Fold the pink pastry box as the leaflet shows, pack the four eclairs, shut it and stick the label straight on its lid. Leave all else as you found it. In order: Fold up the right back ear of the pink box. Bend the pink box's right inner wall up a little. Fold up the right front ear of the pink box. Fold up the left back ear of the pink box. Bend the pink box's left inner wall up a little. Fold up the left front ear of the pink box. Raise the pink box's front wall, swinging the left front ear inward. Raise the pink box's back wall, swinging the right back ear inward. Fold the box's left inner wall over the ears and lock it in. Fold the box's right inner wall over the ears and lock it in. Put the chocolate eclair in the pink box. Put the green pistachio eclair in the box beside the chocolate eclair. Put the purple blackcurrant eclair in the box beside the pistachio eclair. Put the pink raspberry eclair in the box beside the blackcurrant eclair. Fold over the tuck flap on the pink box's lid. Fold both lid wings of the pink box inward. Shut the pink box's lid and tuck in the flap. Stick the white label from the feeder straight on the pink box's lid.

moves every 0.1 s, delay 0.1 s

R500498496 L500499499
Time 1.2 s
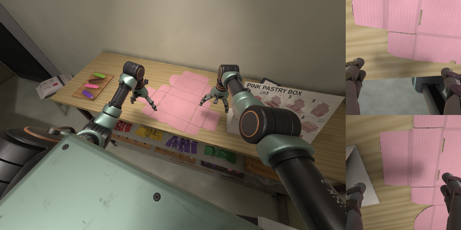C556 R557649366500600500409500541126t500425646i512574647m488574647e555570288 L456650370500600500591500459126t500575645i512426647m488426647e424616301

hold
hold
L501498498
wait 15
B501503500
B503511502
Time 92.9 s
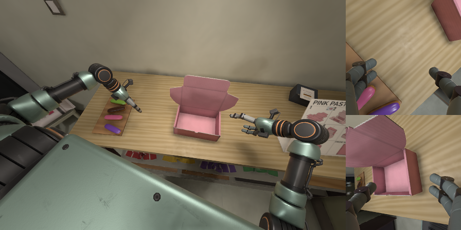C556 R575630328458569558572565476088t500446645i512551646m488551646e574626228 L443640361532595505563482425088t500552646i512448647m488447647e378577294

R500499501503506501500t500501500i500497500m500497500 L474506508503509505500t500495500i500505500m500505500
R500498501503506501500t500508500i500492500m500492500 L475506507503509504500t500496500i500505500m500505500
R500499501502506501500t500503500i500496500m500496500 L476506507502509504500t500495500i500505500m500505500
R500499501502506501500t500507500i500495500m500495500 L475506507502509505500t500495500i500505500m500505500
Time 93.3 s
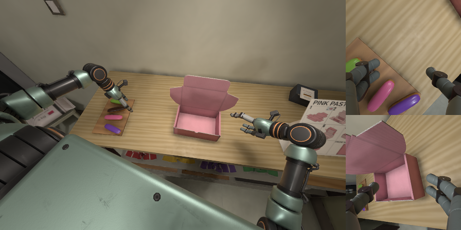C556 R575630329462567564569566472076t500452646i512544646m488545646e571628226 L432643365527596505553489416077t500547646i512454646m488452647e377575294

R500499501503507500500t500502500i500497500m500497500 L475506508502509505500t500494500i500505500m500505500
R499498501503506500500t500508500i500492500m500492500 L475506507502509505500i500505500m500505500
R500498501503506501500t500502500i500496500m500495500 L475506507502509504500t500499500i500505500m500505500
R500498501503506501500t500504500i500495500m500495500 L475506507502509504500t500496500i500505500m500505500
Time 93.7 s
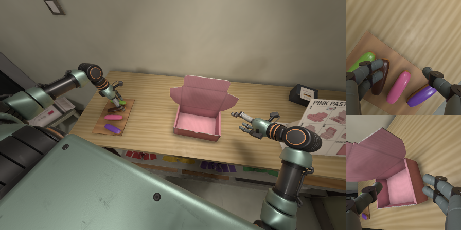C556 R575630330468564570566568468064t500457646i512539646m488539646e567629224 L421647369522598504542494410066t500542646i512459646m488458647e378576294

R500499501503506501500t500505500m500497500 L475506507502509505500t500495500i500505500m500505500
R499499502503506501500i500495500m500495500 L475506508502509505500i500505500m500505500
R499499501503506501500t500505500 L475506508502509504500t500495500i500505500m500505500
R500499501503505501500t500505500 L477505507501508504500t500495500i500505500m500505500
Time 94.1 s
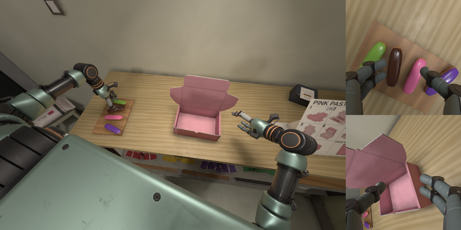C556 R575629331473561575562570465056t500462646i512535646m488535646e562630222 L410650373516599504530499405055t500537646i512465647m488464647e379580295

R501499500502503501500t500505500i500497500m500497500 L487502503501505503500m500505500
R501499499t500510498i500493499m500493499 Lt500495499i500504499m500504499
Rt500502500i500498500m500498500 Lt500499500i500501500m500502500
Rt500498500i500501500m500501500
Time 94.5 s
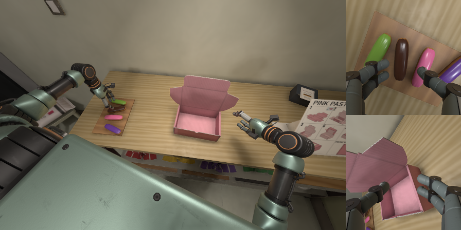C556 R575629331475559577561571465043t500470645i512530646m488530646e561630221 L407651374514599504526500403046t500532645i512469646m488468646e380581295

Rt500496501 L500499499
Lt500499500
L498511500500501500500t500497500i500502500m500502500
L495529502500503501500t500494499i500504499m500504499
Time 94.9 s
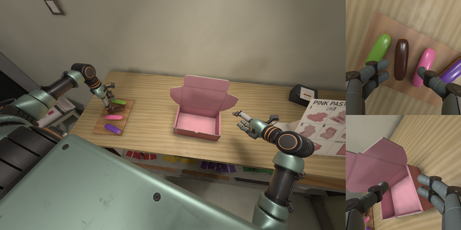C556 R575629331475559577561571465049t500466646i512532646m488532646e561630221 L406652374514599504525500403046t500532645i512469646m488468647e381583295

L496539502t500498500i500502500m500502500
L499535501t500501500
L500521499500501500500
L501508498
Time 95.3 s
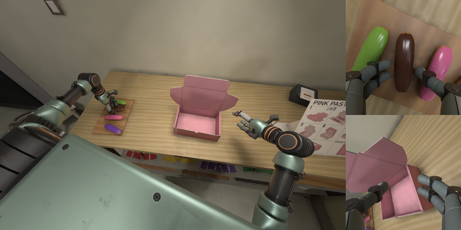C556 R575629331475559577561571465049t500466646i512532646m488532646e561630221 L405667375514599503523499403043t500530645i512470646m488470646e389595295

hold
Lt500499500
Lt500495500i500505500m500505500
hold
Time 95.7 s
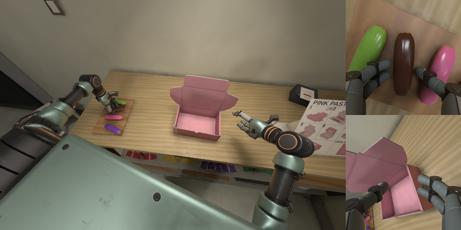C556 R575629331475559577561571465049t500466646i512532646m488532646e561630221 L405667375514599503522500403041t500529645i512471646m488471646e389595295

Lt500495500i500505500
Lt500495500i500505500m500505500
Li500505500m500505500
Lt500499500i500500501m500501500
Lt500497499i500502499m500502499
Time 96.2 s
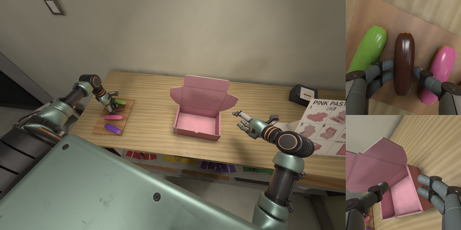C556 R575629331475559577561571465049t500466646i512532646m488532646e561630221 L405667375514599503522500403032t500525646i512476647m488475647e389595295

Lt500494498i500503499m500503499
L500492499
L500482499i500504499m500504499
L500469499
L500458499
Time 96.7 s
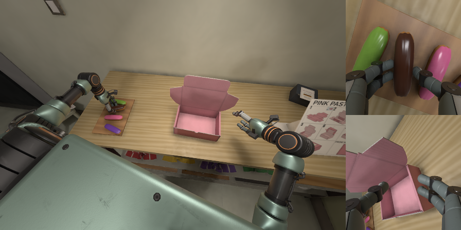C556 R575629331475559577561571465049t500466646i512532646m488532646e561630221 L405661375514599503523500403025t500520644i512479646m488478646e386590295

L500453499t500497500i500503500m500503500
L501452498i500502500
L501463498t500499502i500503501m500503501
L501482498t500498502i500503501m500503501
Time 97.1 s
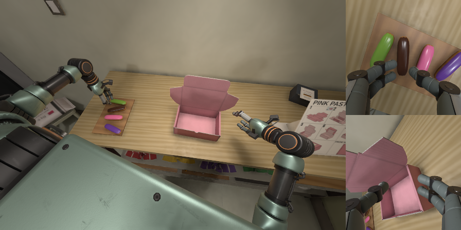C556 R575629331475559577561571465049t500466646i512532646m488532646e561630221 L405643375513599503523500403019t500518645i512482646m488481646e379575297

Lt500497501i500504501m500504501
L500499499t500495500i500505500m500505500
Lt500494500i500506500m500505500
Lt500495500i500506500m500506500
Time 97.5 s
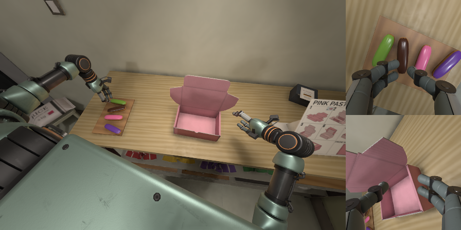C556 R575629331475559577561571465049t500466646i512532646m488532646e562630221 L405642375514599503523499403010t500513646i512487647m488486647e378574297

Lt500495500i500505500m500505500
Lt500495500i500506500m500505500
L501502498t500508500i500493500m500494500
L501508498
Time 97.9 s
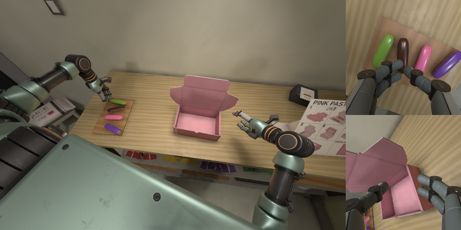C556 R575629331475559577561571465049t500466646i512532646m488532646e561630221 L405642375514599503523500403002t500509646i512491647m488490647e378575297

L500513498500500501500t500508500i500493500m500494500
L500514498t500506500i500493500m500494500
L501514498t500506500i500494500m500494500
L501514498500500501500t500506500i500493500m500494500
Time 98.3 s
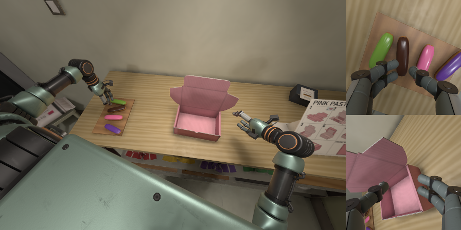C556 R575629331475559577561571465049t500466646i512532646m488532646e561630221 L406649375513599502522500403021t500520646i512482647m488481647e381581296

L501514498t500506500i500494500m500494500
L500514498500499501500t500505500i500495500m500495500
L500514498t500506500i500494500m500494500
L500514498500500501500m500495500
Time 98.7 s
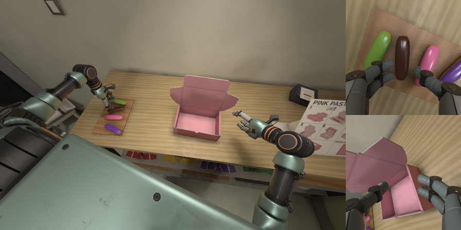C556 R575629331475559577561571465049t500466646i512532646m488532646e561630221 L405655375512599502523499403035t500527646i512475647m488475647e384587296

L501515499t500505500i500494500m500494500
L501517499501500501500
L501520498
L500521498500500501500
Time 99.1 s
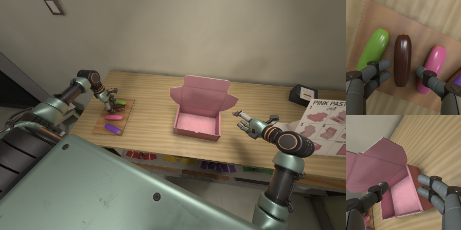C556 R575629331475559577561571465049t500466646i512532646m488532646e561630221 L406663375511599503523500403045t500531646i512469647m488469647e387593295

L500516499
L501508499
hold
hold
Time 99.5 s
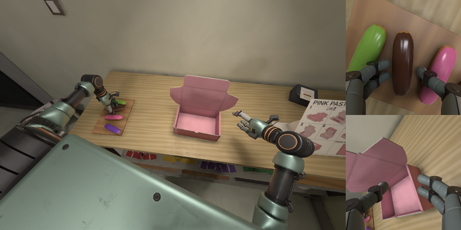C556 R575629332475559577561571465049t500466646i512532646m488532646e561630221 L405667375510599503523500403045t500531646i512469647m488469646e389596296

Lt500494499i500506499m500505500
hold
Lt500495500
Lt500496500i500505500m500505500
